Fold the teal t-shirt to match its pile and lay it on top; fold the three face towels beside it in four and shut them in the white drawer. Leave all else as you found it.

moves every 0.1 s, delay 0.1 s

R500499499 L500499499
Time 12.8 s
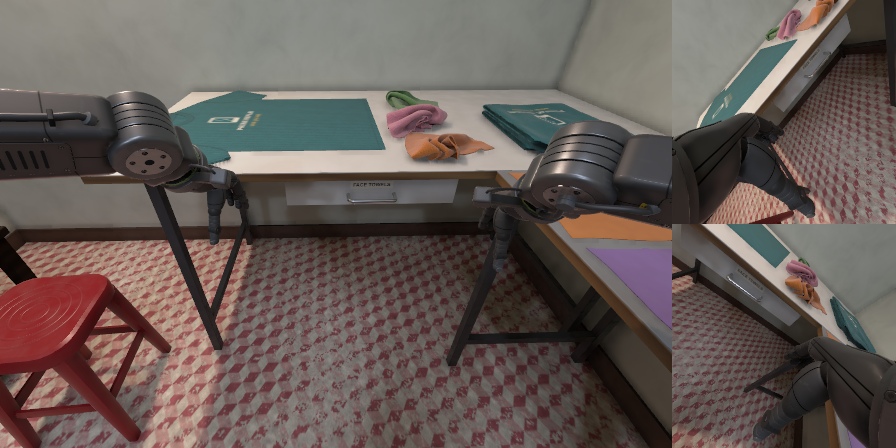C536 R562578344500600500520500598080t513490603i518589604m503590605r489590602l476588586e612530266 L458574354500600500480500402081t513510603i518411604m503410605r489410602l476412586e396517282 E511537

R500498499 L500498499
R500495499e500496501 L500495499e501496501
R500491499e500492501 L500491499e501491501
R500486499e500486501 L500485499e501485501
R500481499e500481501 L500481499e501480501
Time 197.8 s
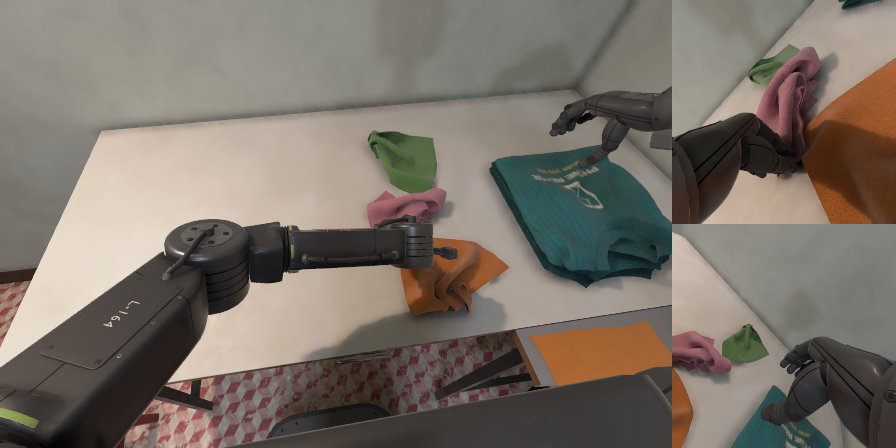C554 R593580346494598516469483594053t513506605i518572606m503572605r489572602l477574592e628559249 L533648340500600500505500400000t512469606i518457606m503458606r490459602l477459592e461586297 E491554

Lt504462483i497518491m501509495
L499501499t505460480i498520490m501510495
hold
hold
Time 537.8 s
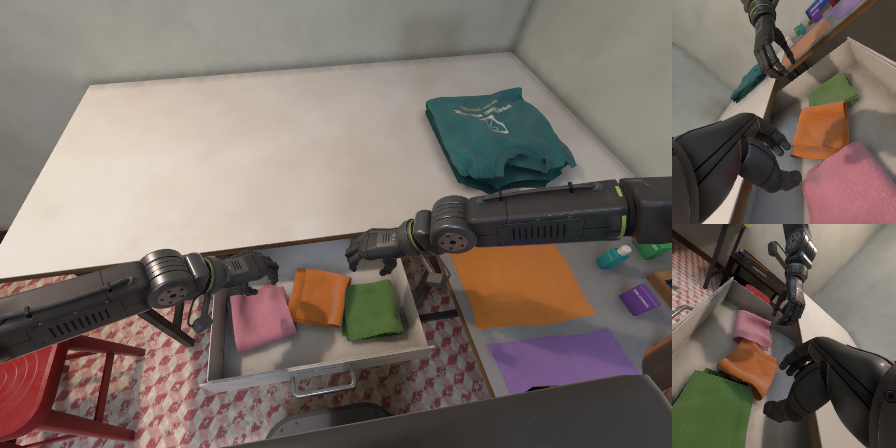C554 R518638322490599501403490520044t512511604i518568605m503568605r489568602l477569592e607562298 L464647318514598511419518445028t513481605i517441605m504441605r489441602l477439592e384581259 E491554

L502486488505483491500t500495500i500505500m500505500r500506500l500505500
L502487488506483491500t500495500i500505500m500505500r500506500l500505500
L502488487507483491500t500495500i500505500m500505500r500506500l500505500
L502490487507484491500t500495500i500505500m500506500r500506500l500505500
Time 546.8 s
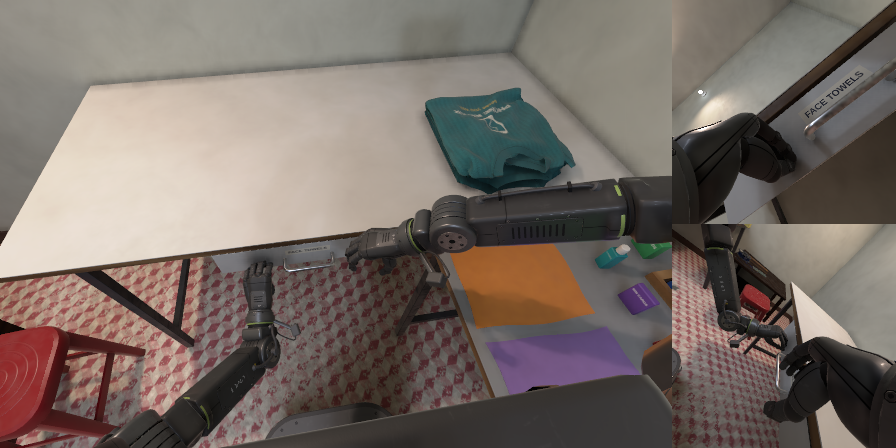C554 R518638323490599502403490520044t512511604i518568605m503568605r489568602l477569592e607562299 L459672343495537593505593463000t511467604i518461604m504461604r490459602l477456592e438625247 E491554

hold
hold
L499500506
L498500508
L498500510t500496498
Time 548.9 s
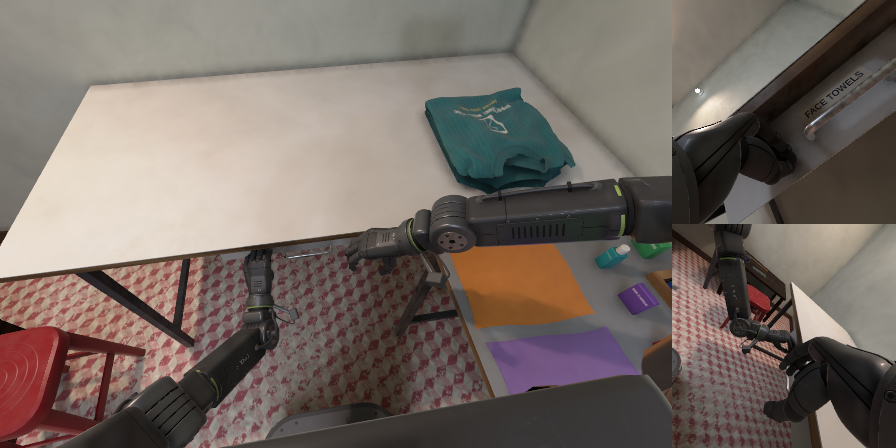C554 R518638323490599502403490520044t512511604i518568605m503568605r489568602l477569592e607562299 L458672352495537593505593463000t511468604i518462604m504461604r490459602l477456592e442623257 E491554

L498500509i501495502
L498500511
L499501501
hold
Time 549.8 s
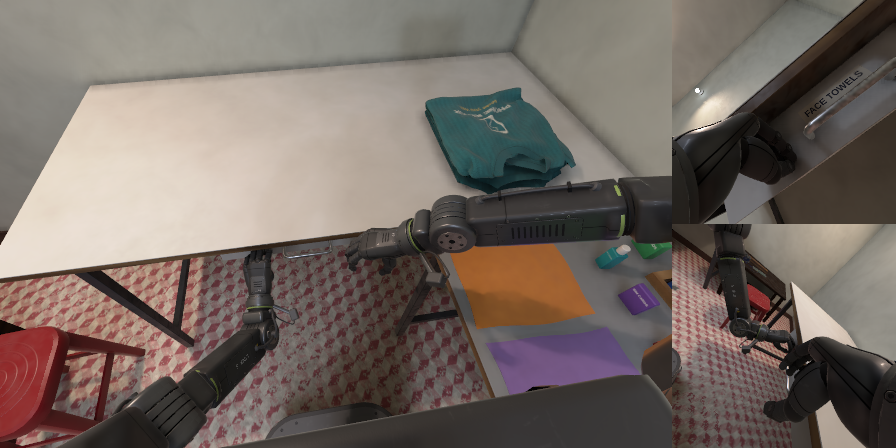C554 R518638323490599502403490520044t512511604i518568605m503568605r489568602l477569592e607562299 L458672352495537593505593463000t511467603i519461604m503461604r490458602l477456592e442623257 E491554

R502500497501502502500t500492500i500508500m500508500r500508500l499508499 L501499495t499509502i502487504m499487504r499493503l497490502
R505501493501505504500t500487500i500513500m500513500r500513500l499511497 L502499486t499531503i503467505m497465505r498470504l496475501
R509502488502509507500t501485500i500515500m500516500r501513500l499513495 L503498474t500542499i502455501m499456502r497458501l498463496
R511502484503512509500t501486499m500514500r501512500l500511495 L504497464501500499500t501536496i500460497m500463500r500464498l501472494
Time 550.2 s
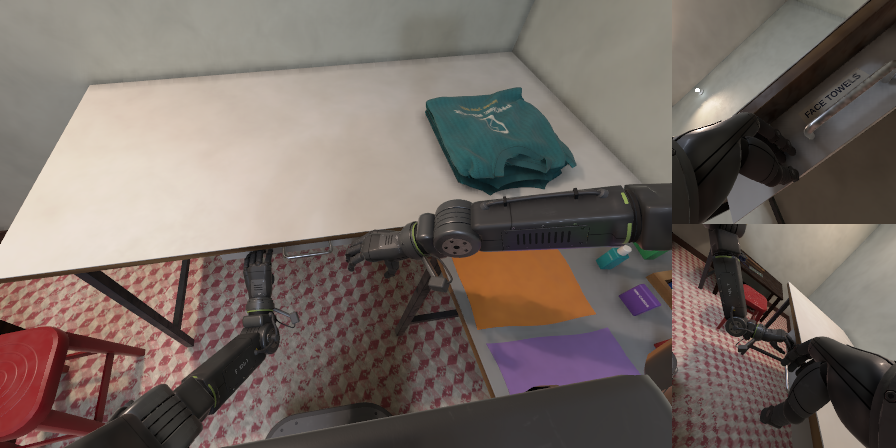C554 R519638321487599503404487523064t512501604i518579606m503578605r489579603l476579590e608563297 L458672348495538592505593463031t510486607i521443608m502442608r488442606l473439594e441623254 E491554

R512503482504514511500i500506499 L504499458t501519496i497473493m502476497r503480497l502485495
R513504482504515511500t500496499i500504499r500505499 L504499456t501507498i497490496m502489497r502489497l502491495
R513505483505515511500 L502499456i498497499m501496498r501495499
R513506484505514511500 L500498457499500500500t501500500i499501501
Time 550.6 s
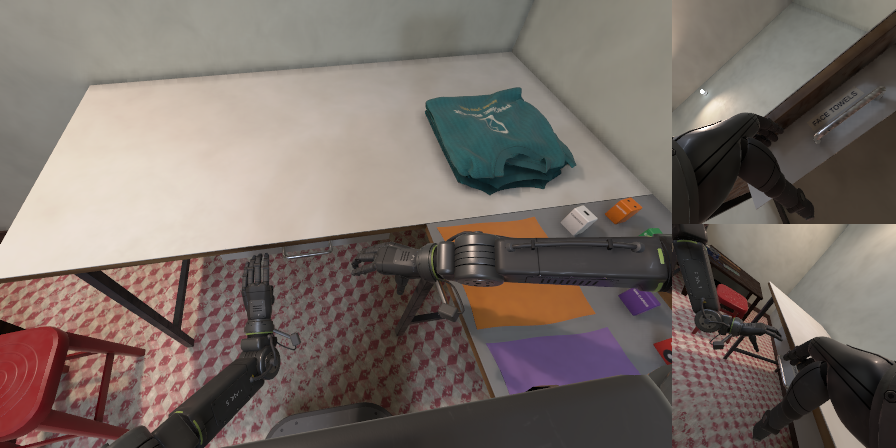C554 R522639316476597510411474538080t513490603i518588605m503589605r490589602l477588586e616570284 L460672335495537593506593463081t511512603i519409603m503410605r489411602l476414587e436626242 E491554

R513507483506514510500 L498497457i500502501
R512508483506514510500 L496496458498500500500e486497462
R511508483507515510500 L494496458498500499500e486495462
R511509484507515510500 L491495458498500500500t501499500i499500500
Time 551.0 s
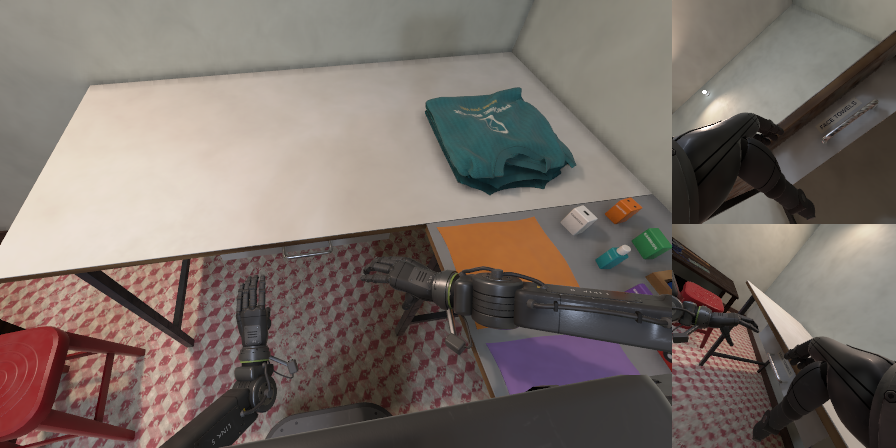C554 R526642312467592520422461549080t513490603i518589604m503589605r490590602l477588586e621578268 L459671321495540592506592461081t512512603i518410604m503410605r489410602l476412585e430626229 E491554

R512510484508515509500 L489494459498499500500
R512511484508516509500 L488494459497499500500
R513512485508516508500 L486493459496499500500
R513513485508516507500 L485493461496499500500
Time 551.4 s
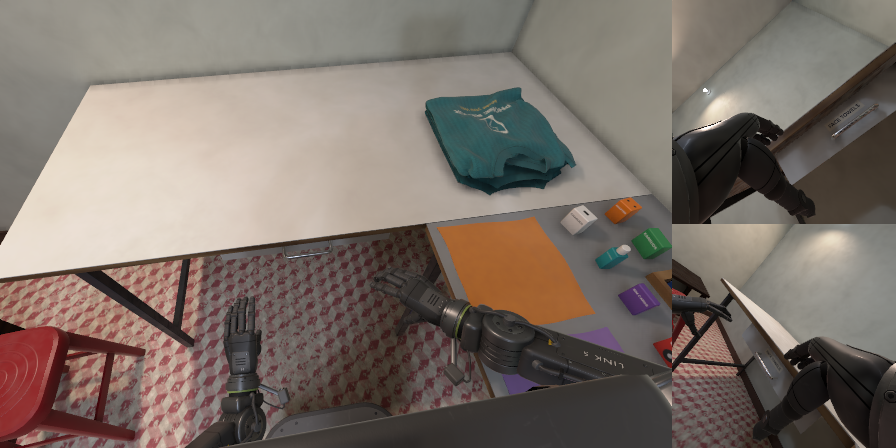C554 R529644307460585534437448557080t513490603i518589604m503589605r490590602l477588586e619589245 L455669307494543590507590457081t513511603i517410604m503410605r489410602l476412585e424623217 E491554

R512512487507514505500 L486493467497498500500
R509510490506511504500 L488495475498498500500
R506507494504507502500 L493497485
L497499493499500500500
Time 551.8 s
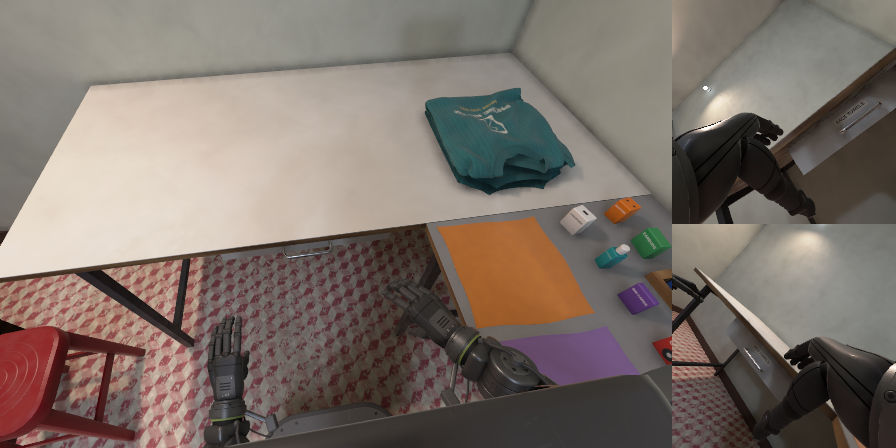C554 R533648304461579547449439561080t513490603i518589604m503589605r490590602l477588586e605599217 L451667297492546588507589454081t513511603i517410604m503410605r489410602l476412585e419618208 E491554

hold
hold
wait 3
R498500501
hold
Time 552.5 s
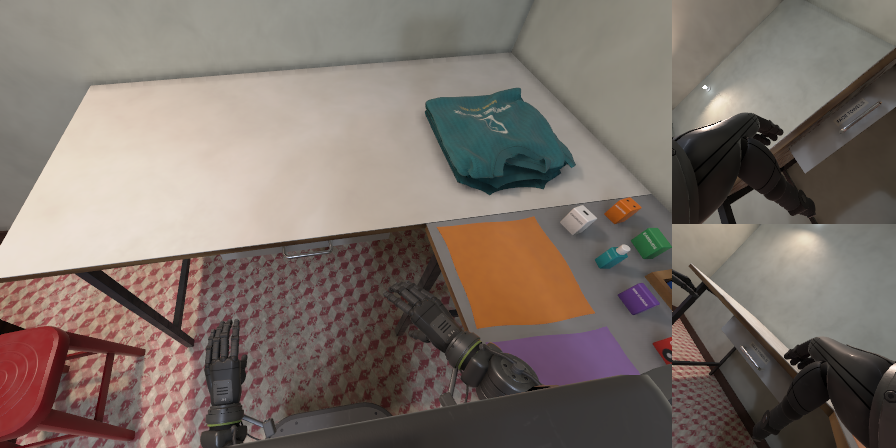C554 R533648304462579548451438561080t513490603i518589604m503589605r490590602l477588586e600601212 L451667296493547588507588454081t513511603i517410604m503410605r489410602l476412585e417617206 E491554

hold
R499500500
hold
hold
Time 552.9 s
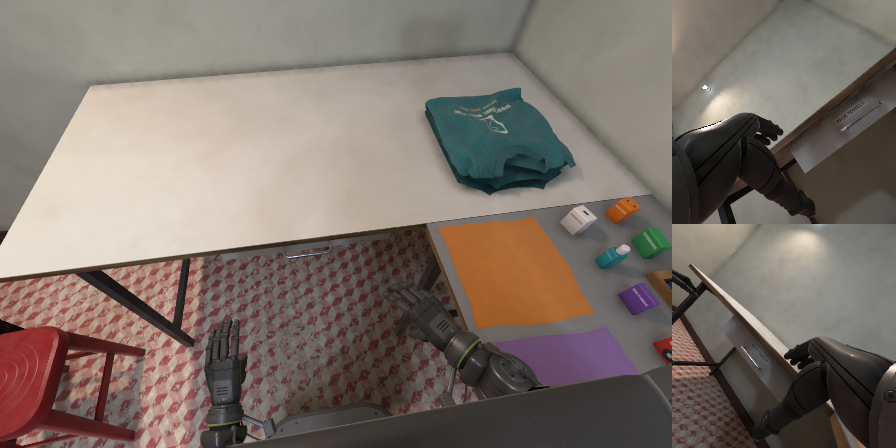C554 R533648304462579548451438561080t513490603i518589604m503589605r490590602l477588586e600601212 L451667296493547588507588454081t513511603i517410604m503410605r489410602l476412585e417617206 E491554

hold
hold
hold
hold
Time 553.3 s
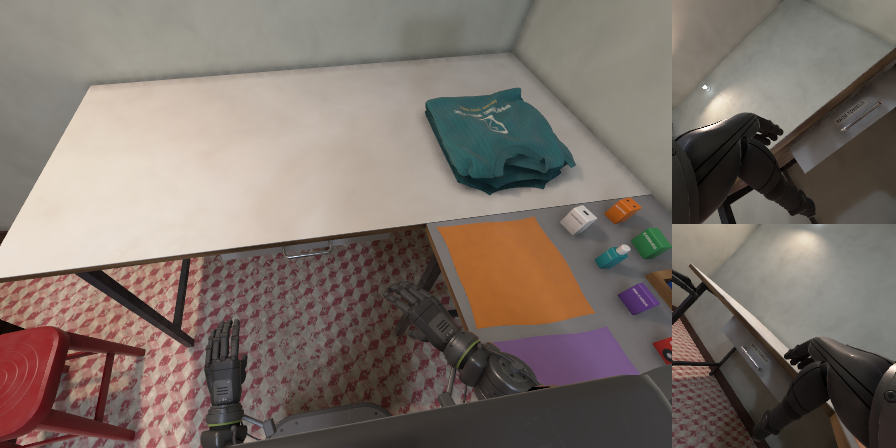C554 R533648304462579548451438561080t513490603i518589604m503589605r490590602l477588586e600601212 L451667296493547588507588454081t513511603i517410604m503410605r489410602l476412585e417617206 E491554

hold
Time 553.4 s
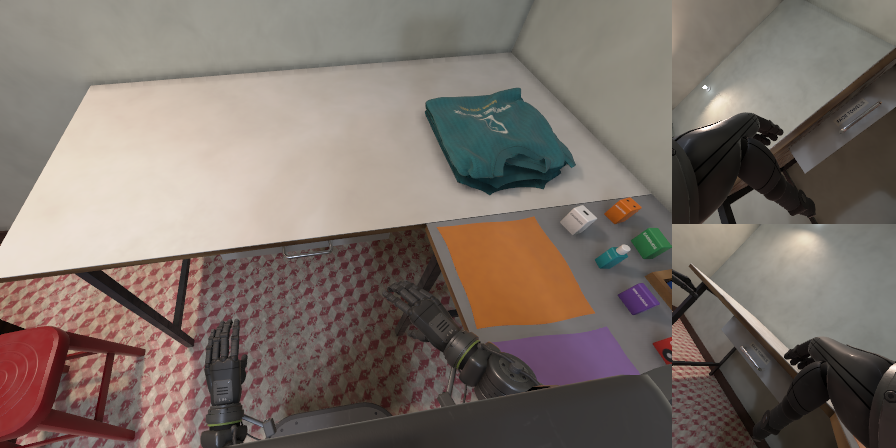C554 R533648304462579548451438561080t513490603i518589604m503589605r490590602l477588586e600601212 L451667296493547588507588454081t513511603i517410604m503410605r489410602l476412585e417617206 E491554

hold
hold
hold
hold
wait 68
done
